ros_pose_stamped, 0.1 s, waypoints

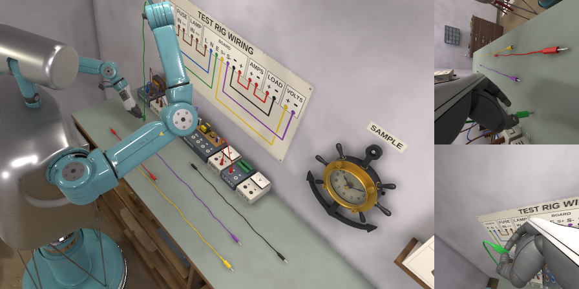R 508 99 574, -10 86 -49, 98 0 -19, 1, tips 18 35 106, 18 57 108, 7 45 64. L 508 196 72, 54 -12 -83, 33 94 8, 11, tips 15 -29 124, 15 -66 126, 7 -44 74. Base. Camera -82 -793 1136, 52 44 -73, 74 -65 13
right_pose: {position: {x: 0.5083, y: 0.0993, z: 0.5736}, orientation: {x: -0.643, y: -0.577, z: -0.292, w: 0.410}}
right_gripper: {position: 0.0008}
right_thumb: {thumb_x: 0.0176, thumb_y: 0.0351, thumb_z: 0.1057}
right_index: {index_x: 0.0184, index_y: 0.0569, index_z: 0.1081}
right_middle: {middle_x: 0.0066, middle_y: 0.0449, middle_z: 0.0643}
left_pose: {position: {x: 0.5080, y: 0.1958, z: 0.0721}, orientation: {x: 0.174, y: 0.941, z: -0.008, w: 0.289}}
left_gripper: {position: 0.0110}
left_thumb: {thumb_x: 0.0152, thumb_y: -0.0287, thumb_z: 0.1242}
left_index: {index_x: 0.0154, index_y: -0.0658, index_z: 0.1255}
left_middle: {middle_x: 0.0065, middle_y: -0.0438, middle_z: 0.0743}
base: {forward: 0.0000, left: 0.0000, turn_left: 0.000}

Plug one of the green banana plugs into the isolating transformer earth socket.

right_pose: {position: {x: 0.5082, y: 0.0992, z: 0.5738}, orientation: {x: -0.643, y: -0.577, z: -0.292, w: 0.411}}
right_gripper: {position: 0.0000}
right_thumb: {thumb_x: 0.0177, thumb_y: 0.0386, thumb_z: 0.1040}
right_index: {index_x: 0.0189, index_y: 0.0536, index_z: 0.1058}
right_middle: {middle_x: 0.0066, middle_y: 0.0449, middle_z: 0.0649}
left_pose: {position: {x: 0.5220, y: 0.1926, z: 0.0507}, orientation: {x: 0.178, y: 0.940, z: -0.005, w: 0.293}}
left_gripper: {position: 0.0123}
left_thumb: {thumb_x: 0.0152, thumb_y: -0.0275, thumb_z: 0.1245}
left_index: {index_x: 0.0151, index_y: -0.0666, index_z: 0.1257}
left_middle: {middle_x: 0.0065, middle_y: -0.0434, middle_z: 0.0741}
base: {forward: 0.0007, left: 0.0003, turn_left: 0.000}
